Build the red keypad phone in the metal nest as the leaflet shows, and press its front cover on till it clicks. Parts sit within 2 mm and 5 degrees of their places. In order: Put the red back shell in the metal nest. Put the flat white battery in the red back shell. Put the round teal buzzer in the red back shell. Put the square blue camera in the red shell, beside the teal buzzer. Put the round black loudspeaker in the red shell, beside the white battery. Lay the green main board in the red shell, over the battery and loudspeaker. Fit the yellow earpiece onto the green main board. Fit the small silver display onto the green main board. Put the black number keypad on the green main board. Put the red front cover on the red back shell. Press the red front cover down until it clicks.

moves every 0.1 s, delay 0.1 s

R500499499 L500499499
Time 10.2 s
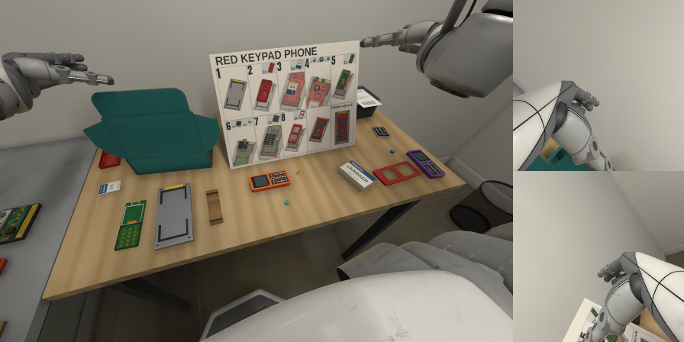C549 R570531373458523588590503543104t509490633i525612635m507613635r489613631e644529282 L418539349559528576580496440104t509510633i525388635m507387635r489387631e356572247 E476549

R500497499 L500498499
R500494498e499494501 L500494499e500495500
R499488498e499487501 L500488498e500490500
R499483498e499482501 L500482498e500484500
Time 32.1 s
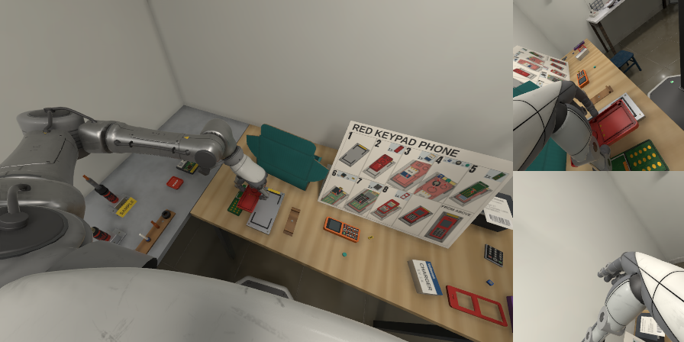C554 R644530299522523595597503477104t509490633i525612635m507613635r489613631e645527182 L498642328499600499408500539034t514484627i517415628m507452570r489454561e389574328 E515554

L524526488
L517520492
L511514495
L505507498
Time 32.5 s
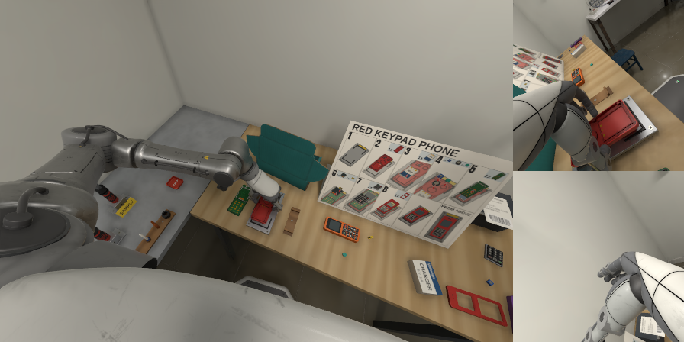C554 R644530299522523595597503477104t509490633i525612635m507613635r489613631e644527182 L507652323500600499408500539034t514484627i517415628m507452570r489454561e399587329 E515554

hold
hold
hold
L498499499502500499500
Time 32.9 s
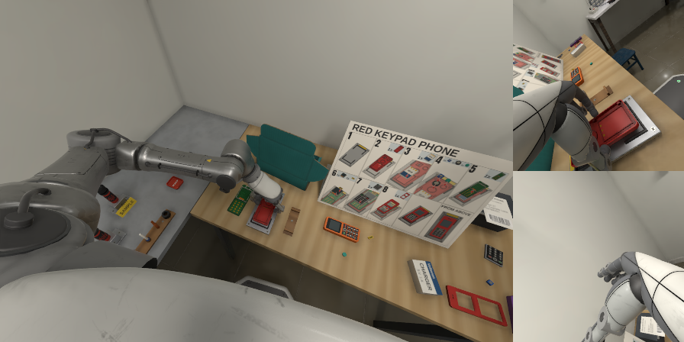C554 R644530299522523595597503477104t509490633i525612635m507613635r489613631e645527182 L508654323500600499408500539034t514484627i517415628m507452570r489454561e400589329 E515554

L498499499504500499500
L498500499504500499500
L498501499
L498503499501500499500
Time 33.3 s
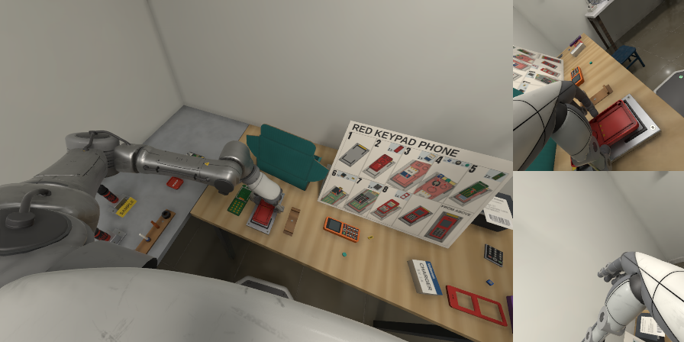C554 R644530299522523595597503477104t509490633i525612635m507613635r489613631e645527182 L508654323501600504408499539034t514484627i517415628m507452570r489454561e399590327 E515554

L499505499
L499505499
L499504500
L499502500
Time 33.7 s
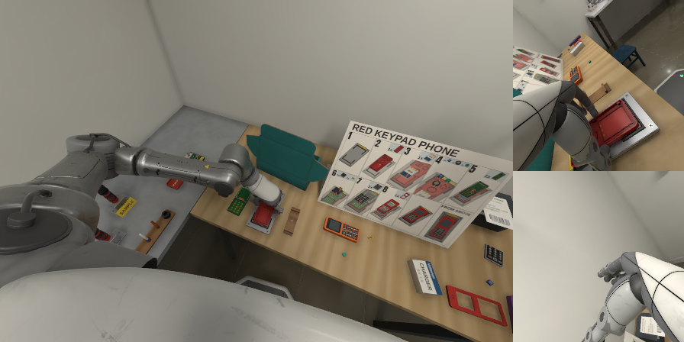C554 R644530299522523595597503477104t509490633i525612635m507613635r489613631e645527182 L508656323502600504408500539034t514484627i517415628m507452570r489454561e399591326 E515554

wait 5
Lt500497499i500503499
Lt500499500i500501500
Lt500500501i500500501
Lt500501501i500499501
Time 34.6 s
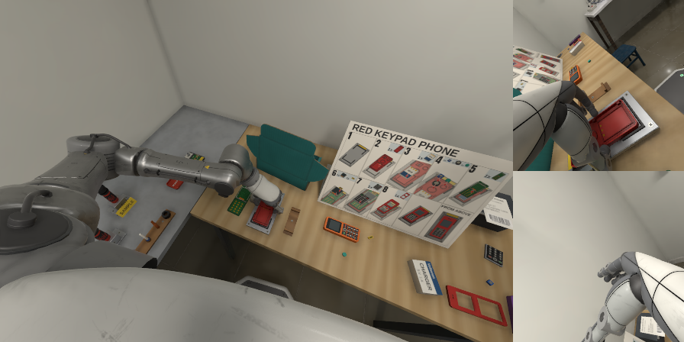C554 R644530299522523595597503477104t509490633i525612635m507613635r489613631e645527182 L508656323502600504408500539035t514484627i516415628m507452570r489454561e399592326 E515554

Lt500501502i500499502
Li500499502
Lt499501502i500498503
L499500499
Lt499502502
Li500497501
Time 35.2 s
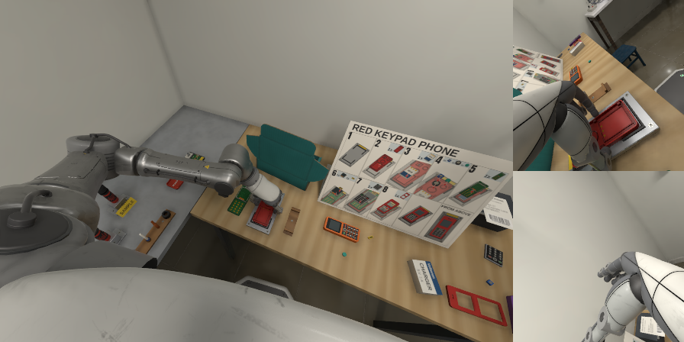C554 R644530299522523595597503477104t509490633i525612635m507613635r489613631e645527182 L508656323502600504408500539037t513486630i516414632m507452570r489454561e399592326 E515554

L499501499
L499500499t500502500i501497501
L499498499t500503500
L499495499
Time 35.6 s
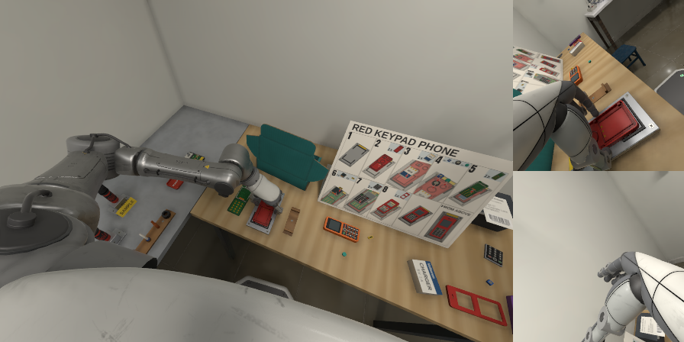C554 R644530299522523595597503477104t509490633i525612635m507613635r489613631e645527182 L508656323502600504408500539038t513486632i516412633m507452570r489454561e399592327 E515554

L499491500t500501500i500499499m500500501r500500501
L499487500i499500499m500501505r500502505
L499484499t500501499i499499499m500501508r500502507
L499485499m500501507r500502507
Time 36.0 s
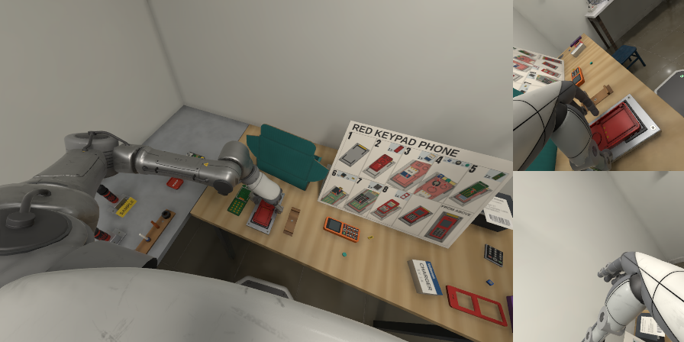C554 R644530299522523595597503477104t509490633i525612635m507613635r489613631e645527182 L508652323502600504408500539041t512488631i517410632m507452571r489455563e399590327 E515554

L499487499m500500505r500500505
L499492499m500500503r500500503
hold
hold
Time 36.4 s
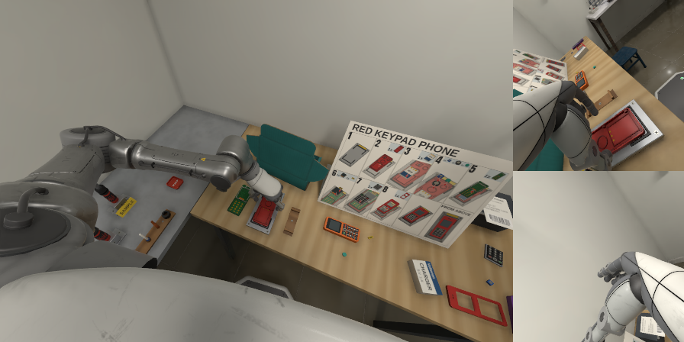C554 R644530299522523595597503477104t509490633i525612635m507613635r489613631e645527182 L508647323502600504408500539042t512489630i516409632m507453579r489456570e398587328 E515554

hold
hold
L499500500
L500500500
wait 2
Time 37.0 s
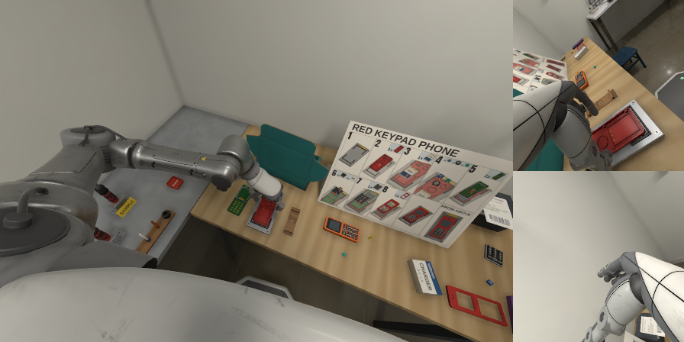C554 R644530299522523595597503477104t509490633i525612635m507613635r489613631e645527182 L508647323502600504408500539042t512489630i516409632m507453580r489457571e398587329 E515554

hold
L493492502500500499500t501497497i500503497
L487483506501501497500t502493493i500507493
L479477511502505494500t502491492i500509492
L474476514504510493500t502490495i500510495
